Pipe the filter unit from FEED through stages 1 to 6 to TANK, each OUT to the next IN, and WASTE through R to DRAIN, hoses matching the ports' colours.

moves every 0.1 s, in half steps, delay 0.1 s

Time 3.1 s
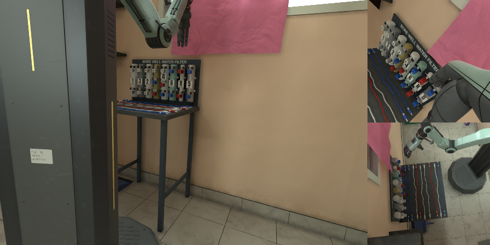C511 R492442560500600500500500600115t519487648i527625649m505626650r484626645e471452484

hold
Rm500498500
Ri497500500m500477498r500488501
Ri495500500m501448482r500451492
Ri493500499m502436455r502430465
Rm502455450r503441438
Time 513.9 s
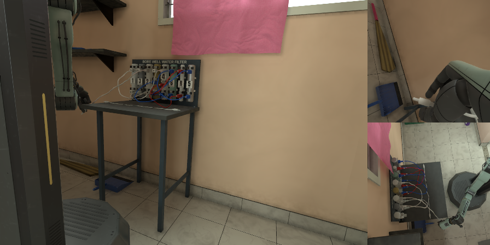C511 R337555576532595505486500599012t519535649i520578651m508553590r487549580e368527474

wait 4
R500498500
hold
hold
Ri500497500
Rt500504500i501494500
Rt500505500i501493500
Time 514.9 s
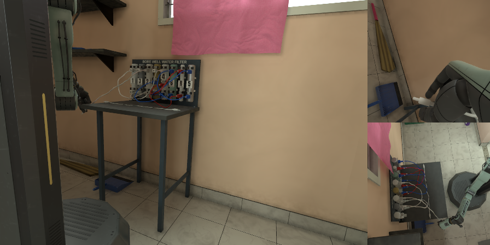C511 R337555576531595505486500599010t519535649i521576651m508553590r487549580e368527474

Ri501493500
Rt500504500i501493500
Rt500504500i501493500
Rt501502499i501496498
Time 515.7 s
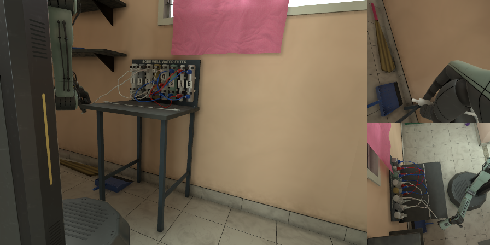C511 R337555576531595505486500599000t519540648i522567650m508552586r487549576e368527474

Rt503519494m500500496r500500497
Rm500500496r500500497
Rm500500496r500501497
Rm500500496r500501497
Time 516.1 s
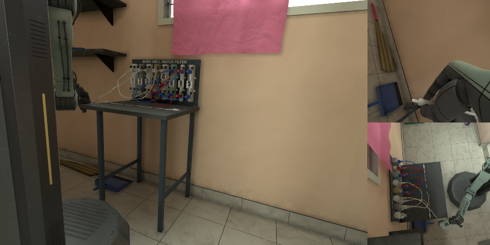C511 R337555576531595505486500599000t519540648i522567650m508552581r487549572e368527474

hold
R500486500502508503500m500500497r500501497
R502466499507522508500
R503448498513534511500m500501498r500501498
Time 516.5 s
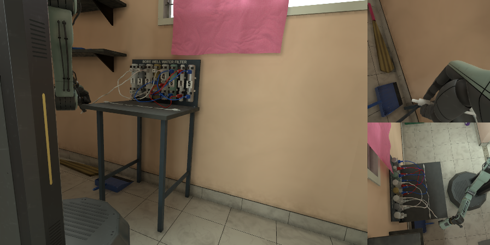C511 R337551576529596505494497600000t519540648i522567650m508552577r487551569e367527474

R503436498517544513500
R506434503517548518500
R514440508518548520500
R524452518515550519500
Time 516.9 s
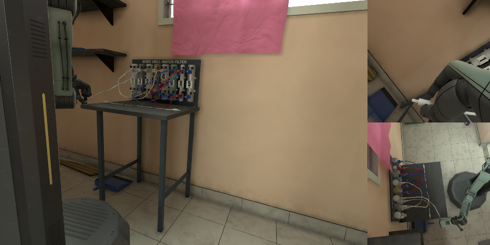C511 R338538577518598510529485594001t519540648i522567650m508553576r487551568e364526477

R536462526514550520500
R546470536513548523500
R553480543513548523500
R556482546512550521500
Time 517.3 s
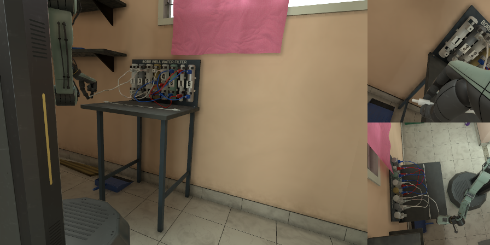C511 R347531584506599515564484575001t519540648i522567650m508553576r487551568e363522484

R556484546514550520500
R556484546514550517500t505519494i503482493m500501499r500501499
R555484544516550516500
R554484545516550516500
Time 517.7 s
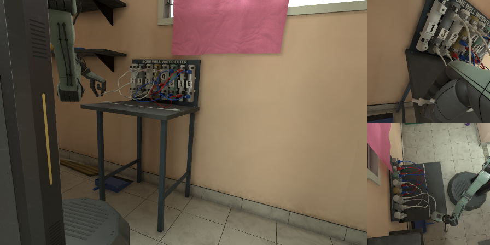C511 R359527595499597525589489543001t520540648i523567650m508554576r486552567e363518494

R553486543518550515500
R553484543520550514500
R553484543520550514500
R552484546520550511500
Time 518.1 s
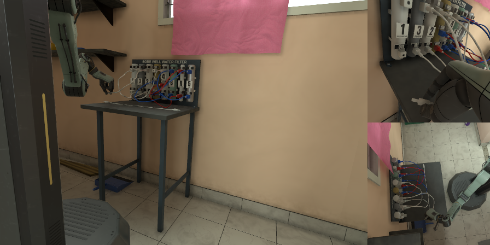C511 R371524605500592539600497505001t520540649i523567651m508554576r486552567e365512504

R552486546519550510500
R552488551521550509500
R555490559523548508500t501519494i502480492
R549500564516536504500
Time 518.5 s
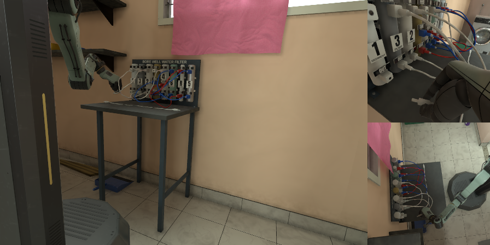C511 R383521617512585551595506468001t520540649i522567650m508554576r486552567e366502516

R541512567508520502500
R529514559
R521508548501502502500
R513502530
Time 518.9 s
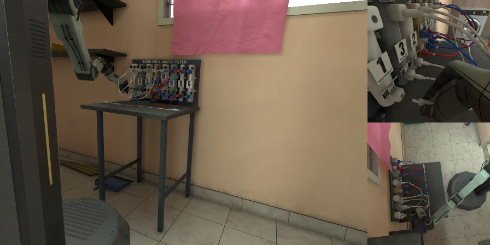C511 R391524630516584552591508459001t518540648i522567650m508554575r486552567e368490526

hold
hold
hold
R501500506497508502500
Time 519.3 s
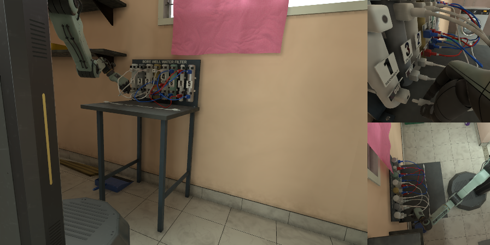C511 R391524631515584553591509459001t518540648i522567650m508554575r486552567e369489527

R504498511490516503500
R506496510492514502500
R504498507
R503500505
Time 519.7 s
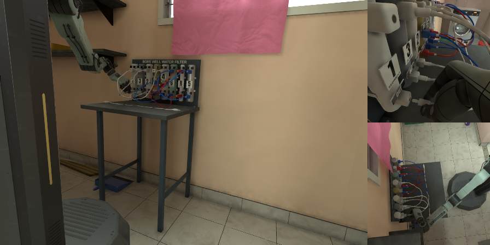C511 R392524633519586547587508451001t518540648i522567650m508554575r487552567e368479534

R502498508
R503500510
R505500509
R503500505
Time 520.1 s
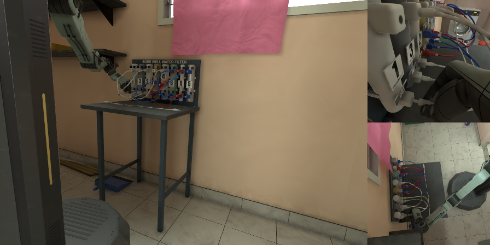C511 R393524635518586547587508451001t518540648i522567650m508554575r486552567e369476535

hold
hold
R500500504
R502498508
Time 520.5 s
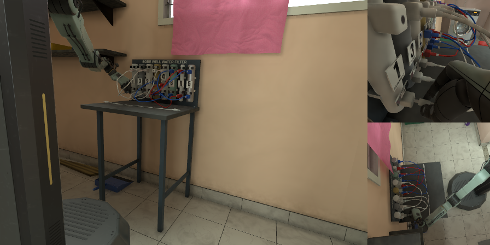C511 R393524636518586547587508451001t518541648i522567650m508554575r486552567e369475536

R503496510
R502498511
R503498512
R503498512
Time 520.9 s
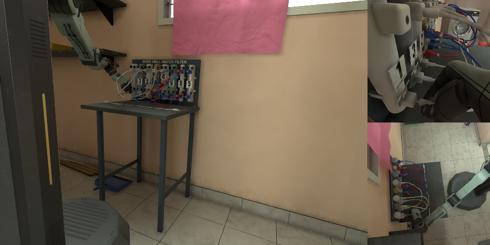C511 R394523637518586547587508451001t518541648i522567651m508554575r486552567e369472537

R502498511
hold
hold
hold
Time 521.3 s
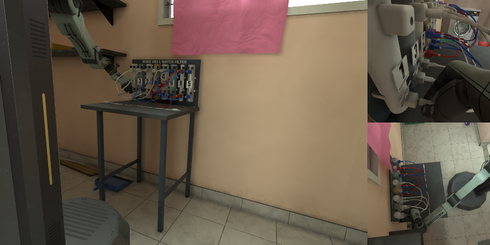C511 R394523637518586547587508451001t517541648i522568651m508554575r487552567e369470538

R500498504t504514496i503484494
Rt501505499i501495499
R499498503t500499500i500501500
hold
R498500501t501499500i500500499
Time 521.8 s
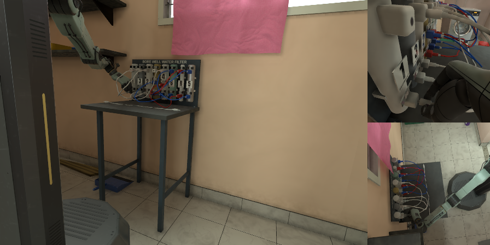C511 R394523638518586547587508451003t517540648i521570651m508554575r487552567e369471538

R498500497t501499500
R495500491502494499500t501497500i500502500
R494502482504490500500t501495500i499506500m500498503r500498503
R491502477506488499500t501496500i499507499m500499505r500497507
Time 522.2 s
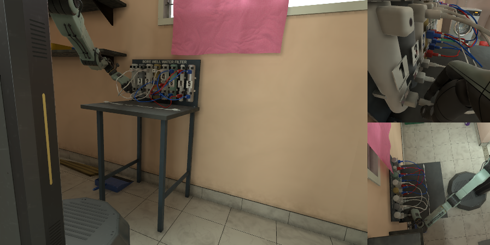C511 R393523637517586549588508454006t518538648i521572651m508554576r487552567e369479534

R493502476507490496500t501499500i499504499m500499509r500497508
R496502486505494497500t501502500i500501500m500501506r500499507
Ri500499500m500500503r500500505
Rm500500503r500500504
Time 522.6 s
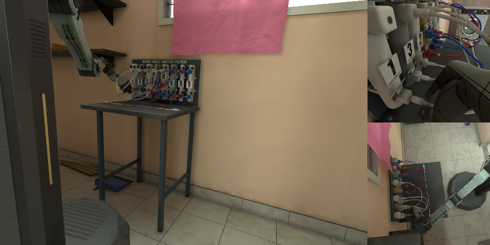C511 R392523633515583553591509460010t519536648i521577650m508553584r487549576e369488528

Ri500499500m500500503
Rm500500505
R499500498t500504500i500496500
R497500499i500495500
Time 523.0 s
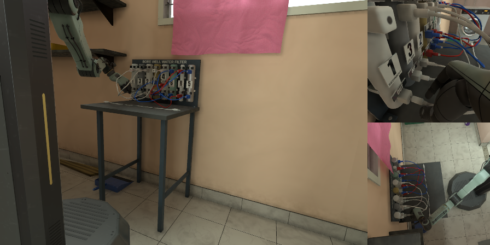C511 R392523633515583553591509460008t519537648i521576650m508553588r487549579e369488528

Rt500504500
Rt500504500i500495500
R501500502i500495500
R502500503t500504500i500495500
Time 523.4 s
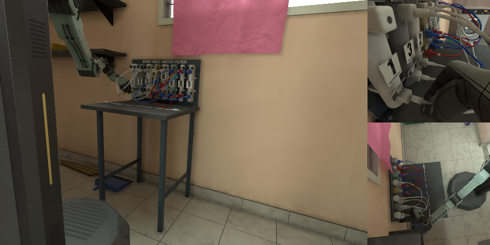C511 R391524633515583553591509460000t519542648i521570650m508553589r487549580e369488528

R500500504t500504500i501494500
R501498506t501511497i502488496m500500499r500500499
R502498511t504524491i505474489m500499496r500500496
R502498515t506537483i508462480
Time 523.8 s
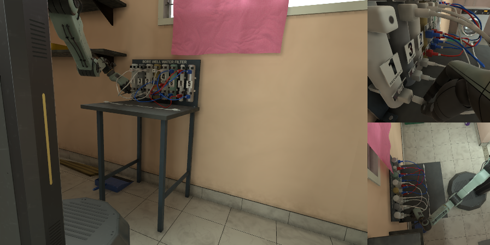C511 R392524633515584553591509460000t518545649i522567651m508553589r487549579e369486529

R502496520t506535484i508462481m500500496r500500496
R502496524m500500496r500500497
R504496528m500500496r500500497
R505496532m500500496r500501497
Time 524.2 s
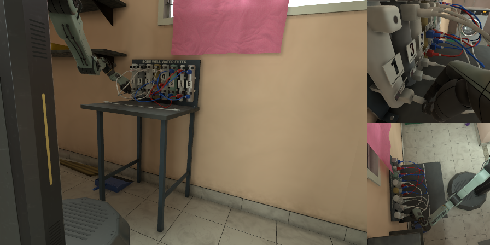C511 R392523634516584552591508458000t517548648i521568651m508552583r487549574e368483531

Rm500500496r500501497
R501498525
Rm500500497r500501497
hold
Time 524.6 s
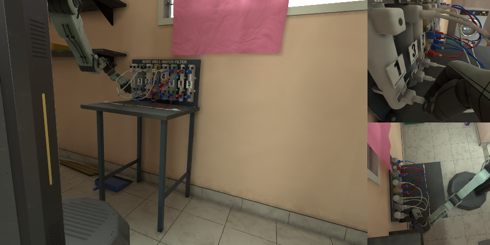C511 R392523635516584551590508458000t517549648i521569651m508552579r487550570e368481532

R502500524m500501498r500501498
R502500515
R502502503
R502502496
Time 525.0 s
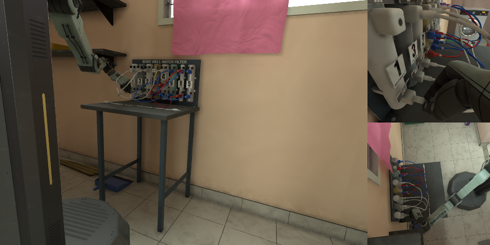C511 R392523635516584552590509458000t517548648i521569651m508553577r487551568e369484531

R502502492
R502502492
hold
hold
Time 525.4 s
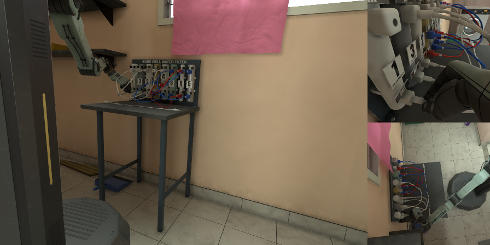C511 R392523635515583553591509459000t518547648i522567651m508553577r487551568e369486529

Rt505531486i507464483r500501500
R499500494t503518493i504478491m500499503r500499504
Rt502501499i501496497m500499508r500499508
R498500492t501494501i499504499r500497511
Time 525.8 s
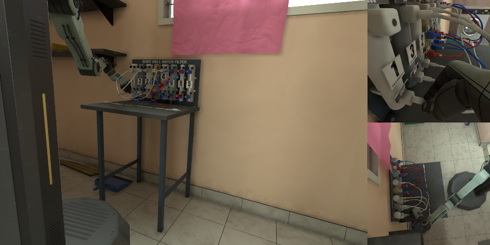C511 R393523634515583553591509460000t518546648i522567651m508553578r487550570e369487529

R496492489t501494500i499505499m500500508
R494482482i499505500m499501504r500499504
R487476466499498498500t500498500i500503500m500500503
R477478448497496499500i500501500m500500502
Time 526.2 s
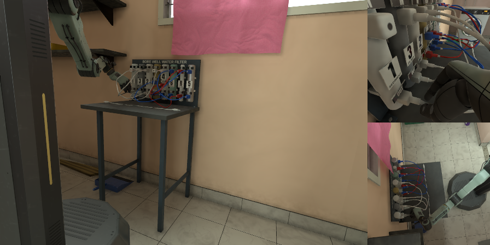C511 R391520631515583553591509460003t520540648i521572650m508553587r487548580e368491526

R467484434497492499500i500499500m500500502
R460492426494486497500t500501500
R452502428485472495500
R447506436480458493500
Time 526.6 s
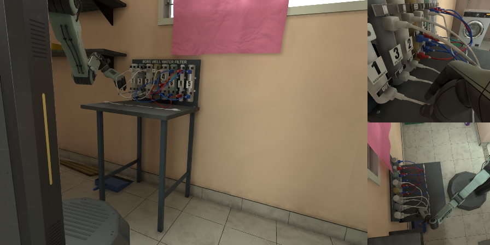C511 R384517617512585551595506468003t520540649i521572650m508553589r487548580e366503515

R445510441479452491500
R447508445480450489500
R455494443483450487500
R468472440488454484500
